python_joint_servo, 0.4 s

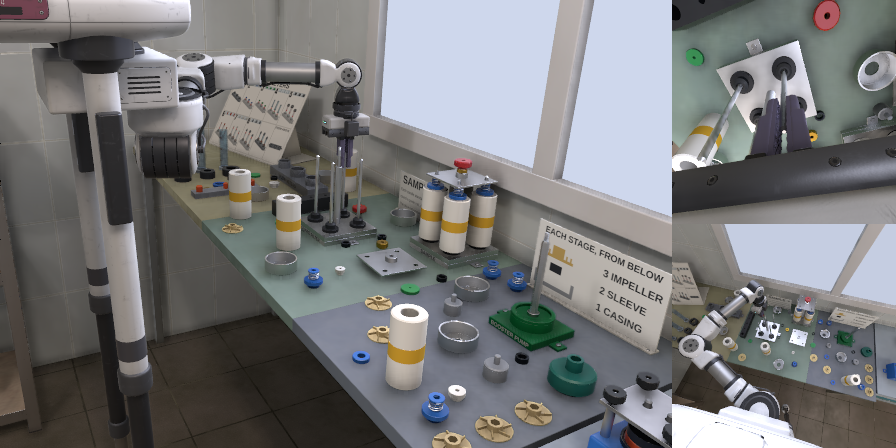R joints -70 104 88 96 76 90 69, 733 184 170, 1 0 -100, 100 -9 1, 7. Torso joints 664. Base. Camera -38 -1109 588, 47 80 -36, 87 -49 4
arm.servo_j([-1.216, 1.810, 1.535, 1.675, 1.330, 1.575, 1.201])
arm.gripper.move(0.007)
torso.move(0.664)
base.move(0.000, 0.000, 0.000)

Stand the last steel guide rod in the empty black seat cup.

arm.servo_j([-1.216, 1.810, 1.536, 1.674, 1.330, 1.575, 1.197])
arm.gripper.move(0.018)
